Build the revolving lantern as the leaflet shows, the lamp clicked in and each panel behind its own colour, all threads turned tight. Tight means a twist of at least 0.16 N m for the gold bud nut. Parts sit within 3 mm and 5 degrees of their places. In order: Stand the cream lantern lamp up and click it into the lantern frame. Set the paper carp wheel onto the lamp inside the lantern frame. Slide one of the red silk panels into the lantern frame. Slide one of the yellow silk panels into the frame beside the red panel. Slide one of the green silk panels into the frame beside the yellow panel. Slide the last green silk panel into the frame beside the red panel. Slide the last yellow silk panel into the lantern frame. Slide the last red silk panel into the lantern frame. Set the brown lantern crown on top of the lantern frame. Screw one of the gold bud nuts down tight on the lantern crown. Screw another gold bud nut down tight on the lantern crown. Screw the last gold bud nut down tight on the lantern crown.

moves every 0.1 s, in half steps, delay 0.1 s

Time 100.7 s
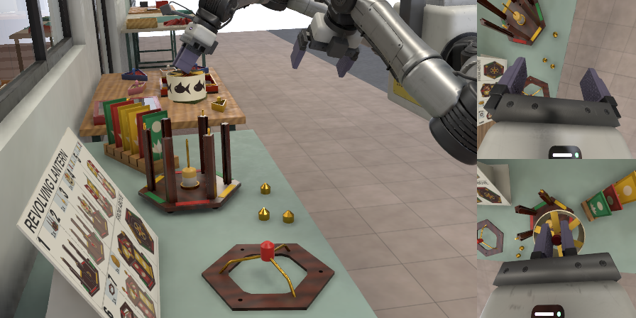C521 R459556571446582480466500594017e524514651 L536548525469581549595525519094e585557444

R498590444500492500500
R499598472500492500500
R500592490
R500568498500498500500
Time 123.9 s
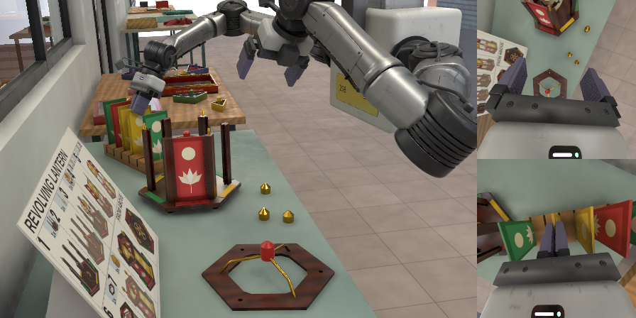C521 R420594618459584464435500576003e492537694 L508548505462581544591524533094e568557433

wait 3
R498480500
R498456500
R500434500
R500418498500496500500
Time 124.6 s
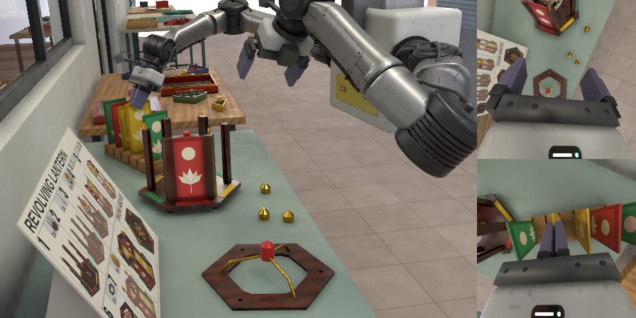C521 R419588618459584464435500576003e492536694 L508548505462581544591524533094e568557433

R503398496500492500500
R506386491500490500500e509460496
R516386479500486500500e506454489
R529392465500484500500
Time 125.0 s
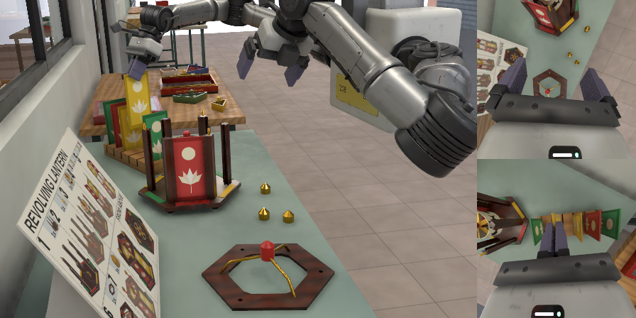C521 R421566616461584462430500572003e494529694 L508548505462581544591524533094e568557433

R545408447500484500500
R558424432500484500500
R568446419500486500500
R573464414500486500500e494460466
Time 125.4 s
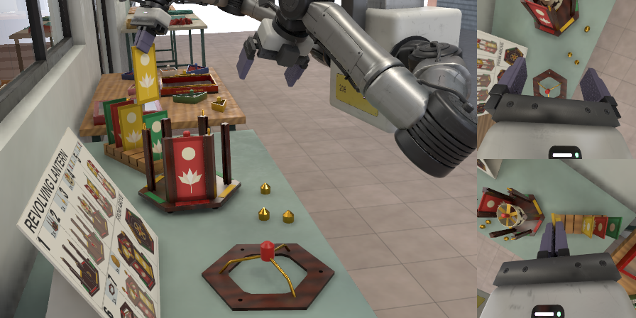C521 R431547604466584457422500563003e495521690 L508548505462581544591524533094e568557433

R576476409500486500500
R576482409500488500500
R576486409500488498500
R576486409500488500500e490460447
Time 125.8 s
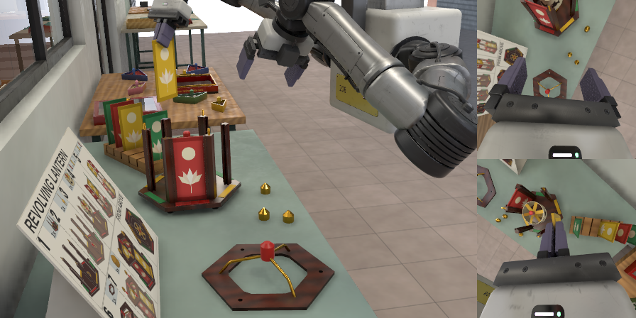C521 R448542584470584455417500555003e493513682 L508548505462581544591524533094e568557433

R578486409498488500500e493456442
R578486409498488500500
R578486409500488500500
R576488413500488500500
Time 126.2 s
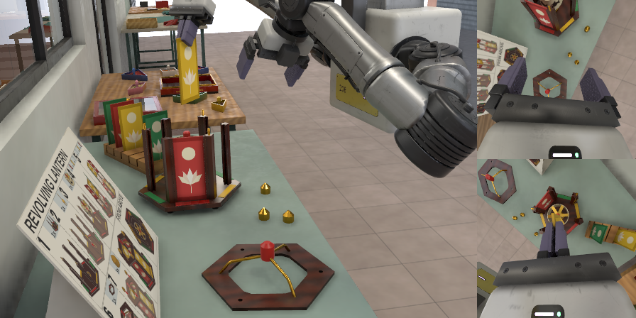C521 R465539564474584452412500547003e491504669 L508548505462581544591524533094e568557433

R563498424500488500500e496472436
R550514440500488500500e496480446
R534536460500490500500
R521552477498494500500
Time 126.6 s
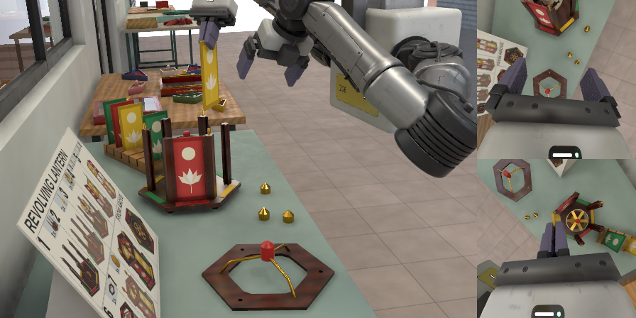C521 R478540549478584450408499540003e490497655 L508548505462581544591524533094e568557433

R510548492498496498500
R502534498
R500516502
R500506502
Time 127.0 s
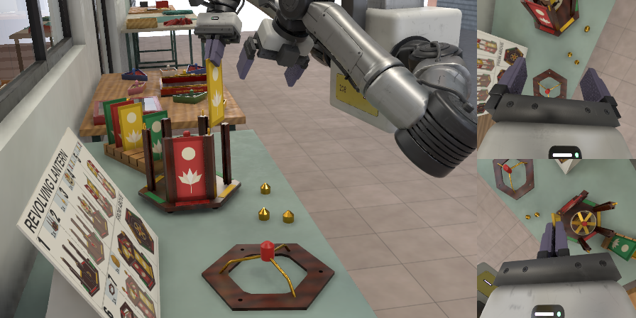C521 R480549547480584449407501537003e487500652 L508548505462581544591524533094e568557433

hold
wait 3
R498502500
R498506500
R500508500
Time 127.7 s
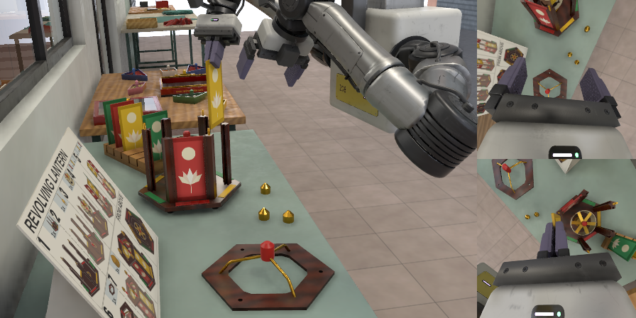C521 R480550548480584449407501537003e486500652 L508548505462581544591524533094e568557433

R500508500500502502500
R500508500
R500508500500500500500
R500510500
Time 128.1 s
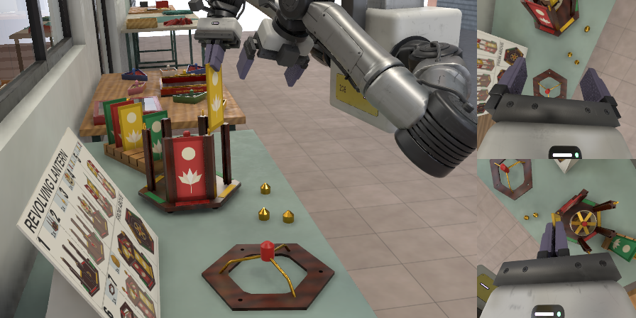C521 R480551548479584449408500538003e486500652 L508548505462581544591524533094e568557433

R500510500
R500510500
hold
R500504500
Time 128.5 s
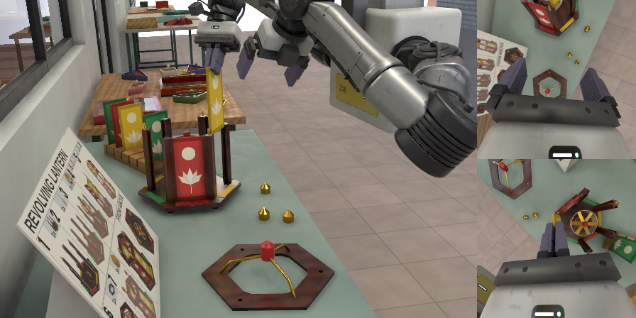C521 R480554547479584449407500538003e486501651 L508548505462581544591524533094e568557433

hold
R500500500
hold
R500508500
R500528500e497504495
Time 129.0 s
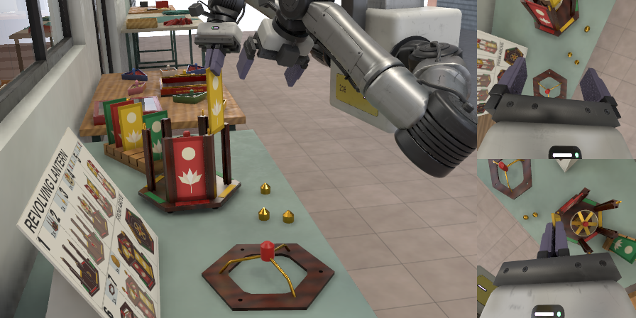C521 R480554547479584449407500538003e485502651 L508548505462581544591524533094e568557433

R500550500e492510490
R500566500e486518487
R500576500
R500578500
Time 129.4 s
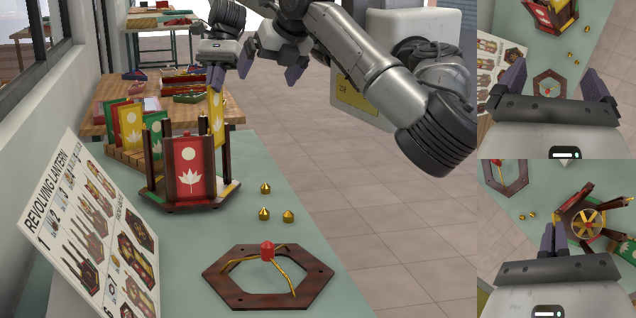C521 R480566547479584449407500538003e484504650 L508548505462581544591524533094e568557433

R500578502
R500578502e479536482
R500572500e481532482
R500558500
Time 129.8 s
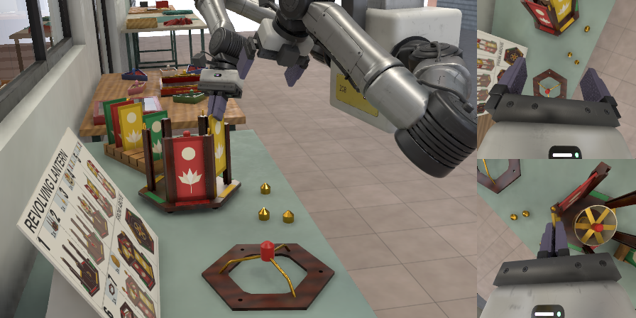C521 R480583548479584449407500538003e479512646 L508548505462581544591524533094e568557433

R500542502
R500530502
R500518500
R498508500
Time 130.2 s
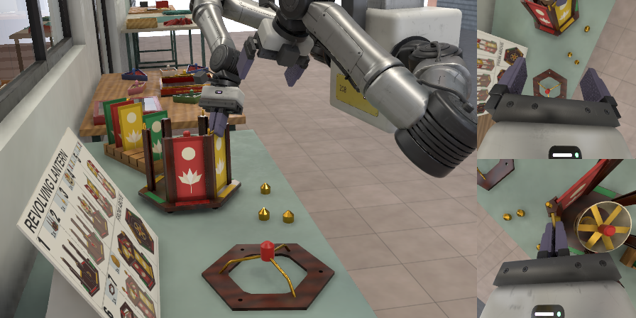C521 R480591548479584449407500538003e476518644 L508548505462581544591524533094e568557433

hold
hold
R500500500500500500524
hold
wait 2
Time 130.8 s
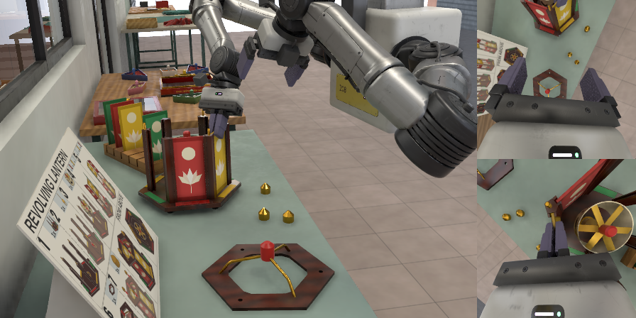C521 R480592548479584449407500538003e475519644 L508548505462581544591524533094e568557433

hold
R500498500
hold
hold
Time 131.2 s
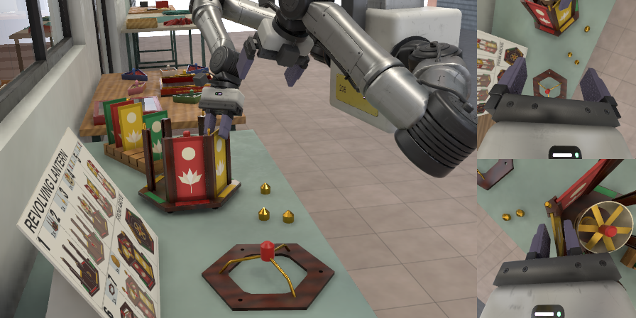C521 R480592548479584449407500538027e475519644 L508548505462581544591524533094e568557433

hold
hold
R500482500
R498460502e515468507
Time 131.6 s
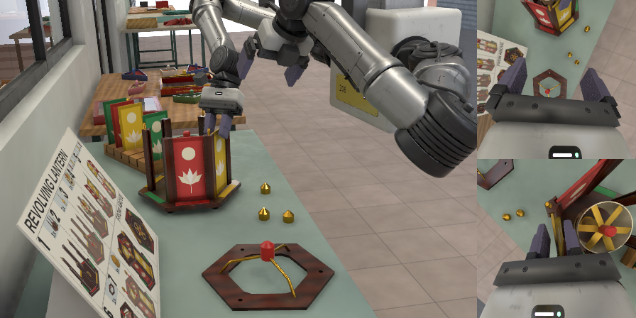C521 R480591548479584449407500538027e475519644 L508548505462581544591524533094e568557433

R495440503500502500500
R492434509502504500500
R481442523502510500500
R466458540500516500500
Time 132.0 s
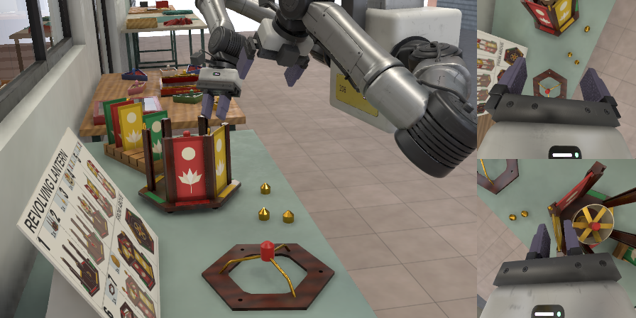C521 R479579549478584450408500540027e479511647 L508548505462581544591525533094e568557433

R448478561500518500500e519496563
R434492577500518500500e519506573
R427500586500520500500e518518579
R424502589502522498500e518522577
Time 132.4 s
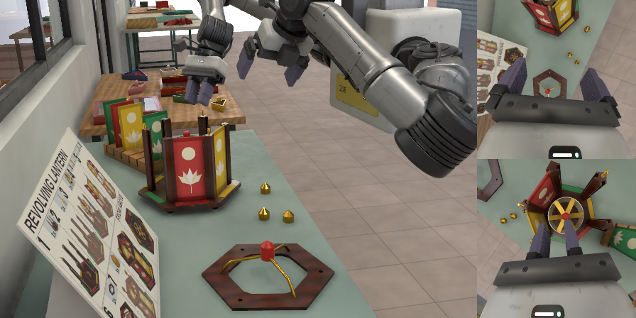C521 R466574563472584454415500552027e483510660 L508548505462581544591525533094e568557433

R424502589502520498500e521524571
R424500589500520500500e522524565
R424502589500520500500
R424502587502520500500e515544558
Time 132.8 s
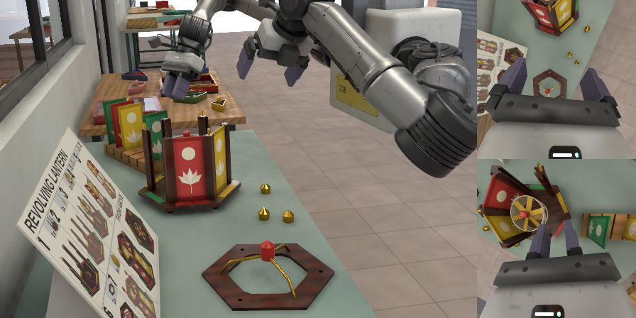C521 R450575583465584459424500565027e488515676 L508548505462581544591525533094e568557433

R434504579502520500500e513544549
R447506565500516500500e512530535
R463520544500512500500e506518520
R479536525500508500500
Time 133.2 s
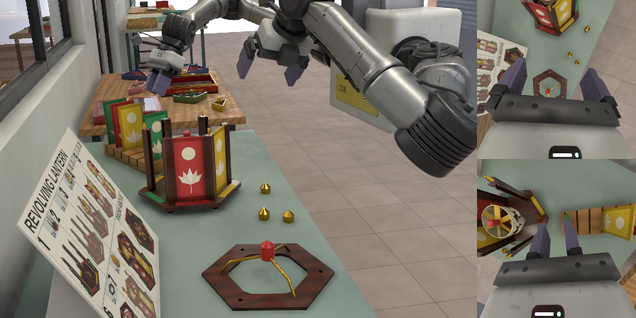C521 R436576599461585464433500574027e491523687 L508548505462581544591525533094e568557433

R490536510
R498528502502502500500
R500514500
hold
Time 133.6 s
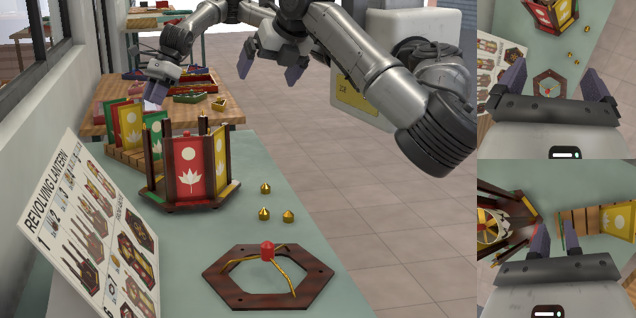C521 R435583601460585466435500576027e490526688 L508548505462581544591524533094e568557433

R500500500
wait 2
R500516498
R500532498
R500542500498500500500e491534502
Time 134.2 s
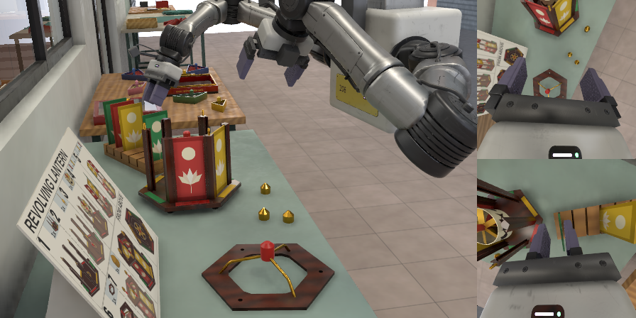C521 R435584601460585466435500576027e490527687 L508548505462581544591524533094e568557433

R502542500e493536505
R502536500
R500524500
R498512500
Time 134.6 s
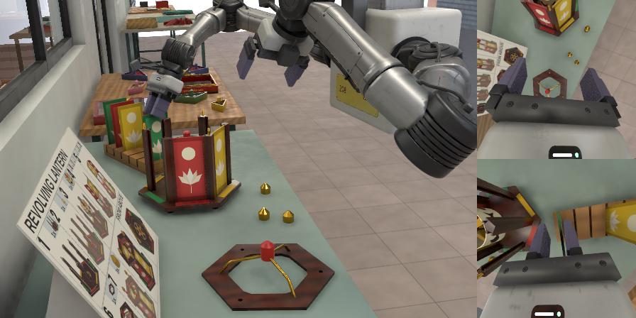C521 R435593600460585465435500576027e488533688 L508548505462581544591524533094e568557433

R500504500
hold
R500500500500500500473
R500500500
hold
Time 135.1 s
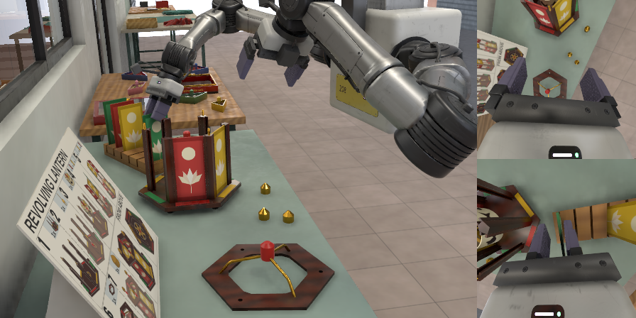C521 R435594600460585465435500576027e488533687 L508548505462581544591524533094e568557433

hold
hold
hold
hold
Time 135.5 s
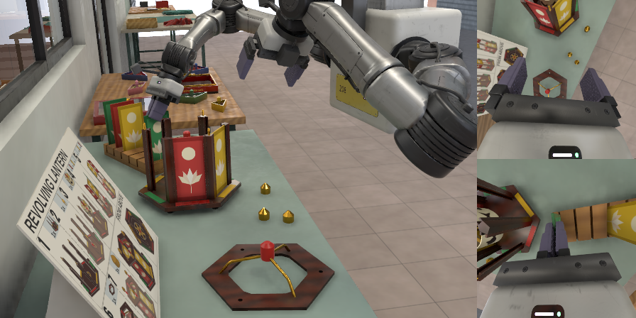C521 R435594600460585465435500576004e488533687 L508548505462581544591524533094e568557433

hold
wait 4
R500480500
R500458500
R500436500500496500500
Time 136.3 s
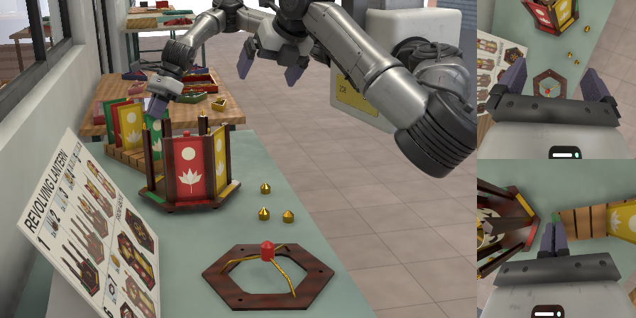C521 R435592600460585465435500576003e488533688 L508548505462581544591524533094e568557433

R502420498500488500500e513468505
R508400491500472500500
R517388485500458500500
R529388477500450500500
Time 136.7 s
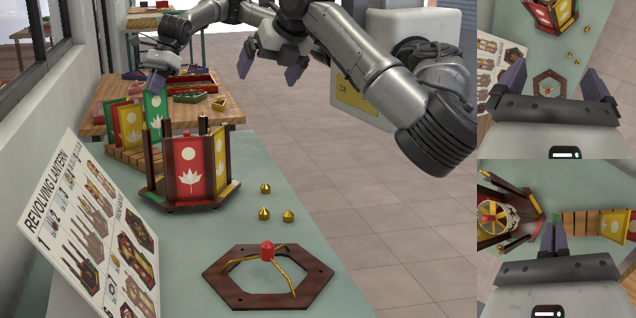C521 R436573599465585460424500565003e491527689 L508548505462581544591524533094e568557433

R541392469500448500500
R552400461500448500500
R562408455500448500500e497466475
R571418448500448500500
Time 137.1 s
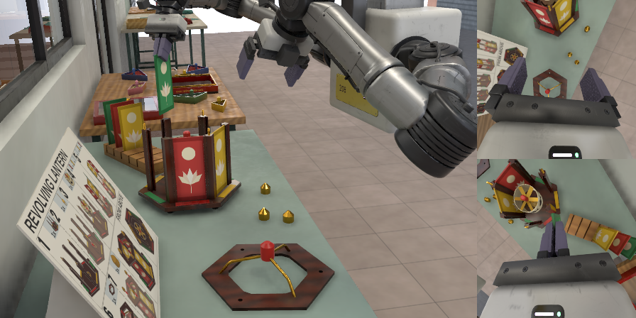C521 R446550592483585450405500532003e492522688 L508548505462581544591524533094e568557433

R578426444500450500500
R581434440500452500500
R583444440500450500500
R578466446500448500500
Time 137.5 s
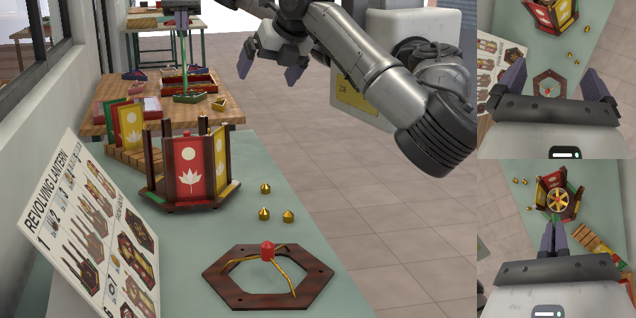C521 R463534580502585447400500495003e490515680 L508548505462581544591524533094e568557433

R571490450500446498500e480492455
R556522462500446498500e477508463
R544550474500448498500e471526470
R527570485498456500500e473538483
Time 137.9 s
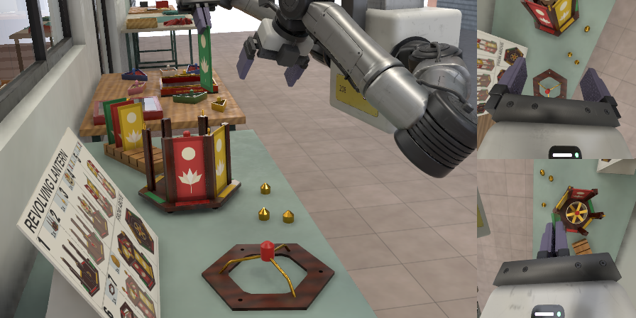C521 R477534570523585453410500456003e485513670 L508548505462581544591524533094e568557433

R513576494500468500500
R504558499500484500500
R502536500
R500516502500500500500
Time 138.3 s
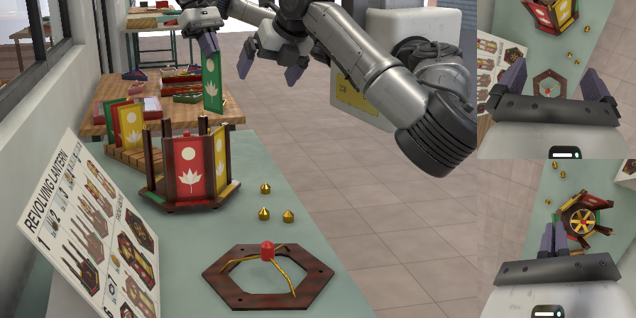C521 R480548569532585458421500439003e481521668 L508548505462581544591524533094e568557433

hold
R498500500
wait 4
R498502498
R498506498
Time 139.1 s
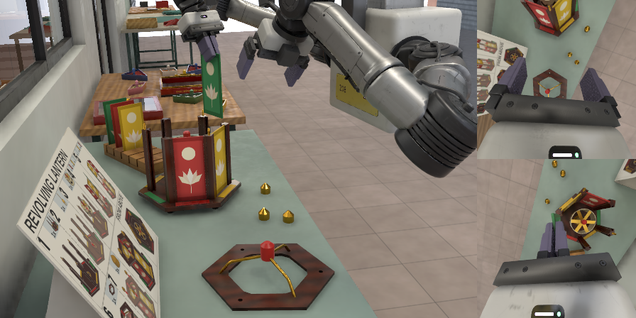C521 R480549569532585458421500439003e480522668 L508548505462581544591524533094e568557433

R498508498
R500508500
R500510500
R500510500
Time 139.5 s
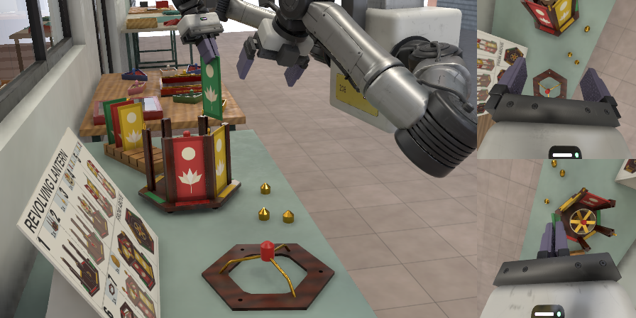C521 R480551569532585458421500439003e480523668 L508548505462581544591524533094e568557433

R500510500
R500508500
R500508500
R500508500
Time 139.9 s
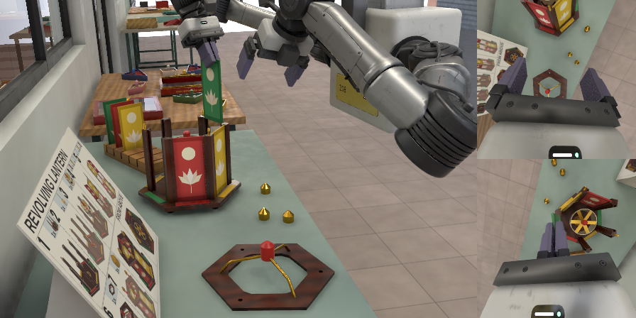C521 R480553569533585458421500439003e480524668 L508548505462581544591524533094e568557433

hold
hold
hold
R498518500
R498538500
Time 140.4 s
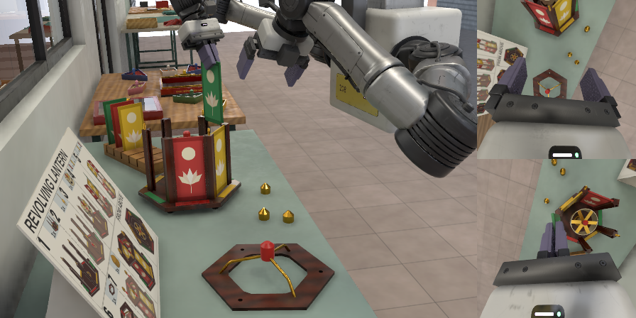C521 R480554569533585458421500439003e480524668 L508548505462581544591524533094e568557433

R500560500e495524505
R500572500e495522503
R500578500
R498578500
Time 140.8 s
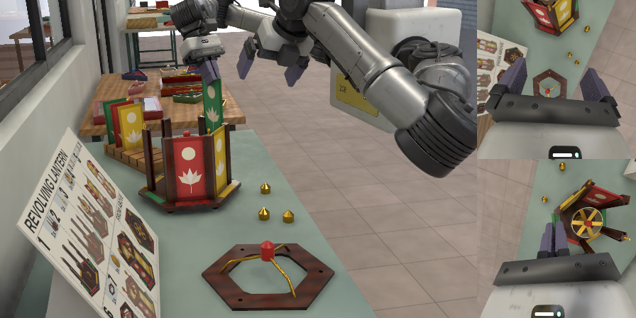C521 R480566569533585458421500439003e479529669 L508548505462581544591524533094e568557433

R498578500
R498576500
R498564500
R498550500
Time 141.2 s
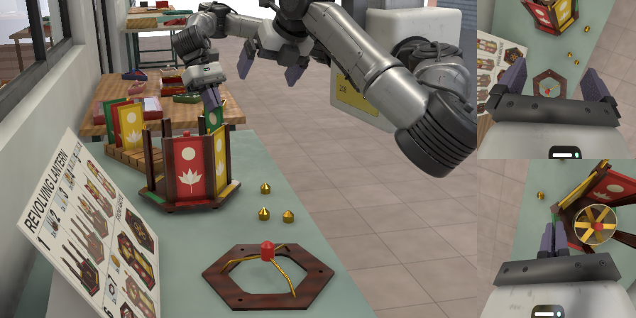C521 R480583569533585458421500439003e477537669 L508548505462581544591524533094e568557433

R498534500e497512495
R498524500e498504498
R498512498
R498504498
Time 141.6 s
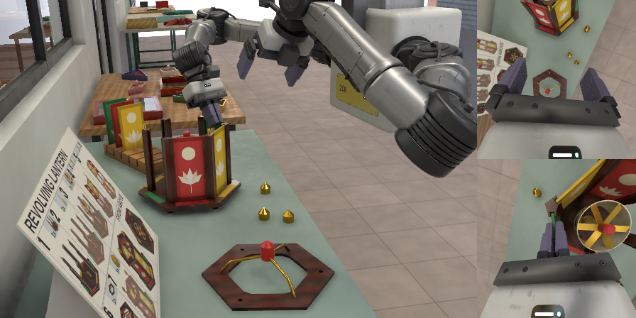C521 R480591569533585458421500439003e476540669 L508548505462581544591524533094e568557433

hold
hold
R500500498
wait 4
R500500500
hold
hold
R500500500500500500524
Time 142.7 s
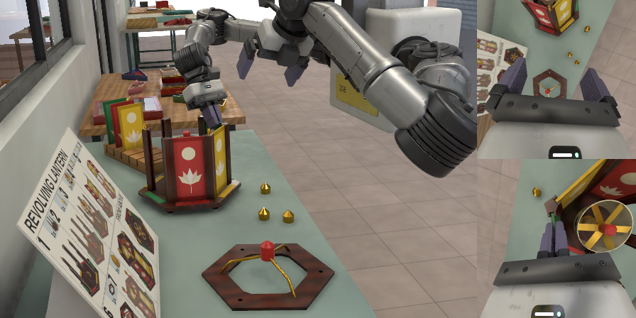C521 R480592569533585458421500439003e476541668 L508548505462581544591524533094e568557433

hold
R498500500
hold
hold
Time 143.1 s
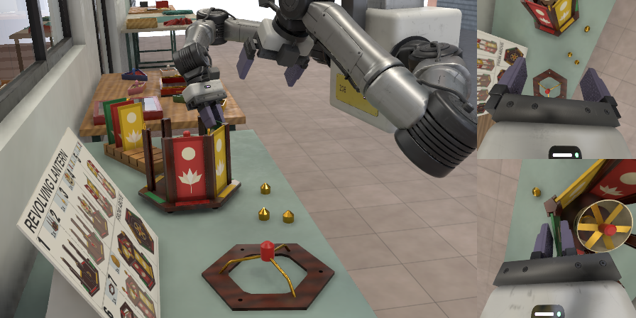C521 R480592569533585458421500439022e476541668 L508548505462581544591524533094e568557433

hold
hold
hold
hold
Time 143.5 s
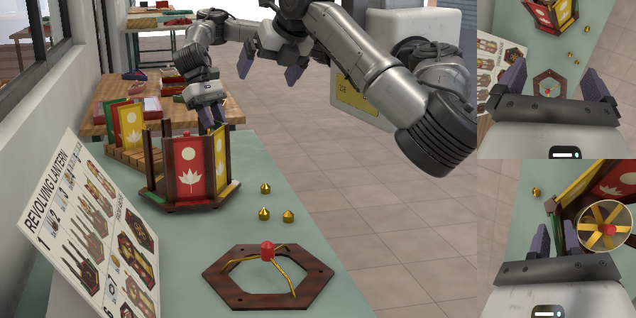C521 R480592569533585458421500439027e476541668 L508548505462581544591524533094e568557433

R500480500
R500456500
R498436502500504500500
R491424506500512500500
R477422516498526500500
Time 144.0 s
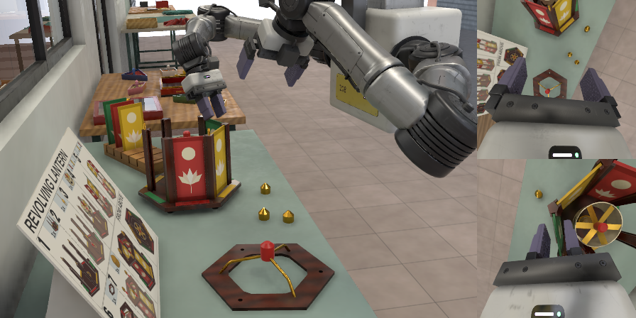C521 R480584569532585458420500440027e477537669 L508548505462581544591524533094e568557433

R461432531498540498500e529464542
R444454550498544498500
R426476565500544500500
R416496576500544500500
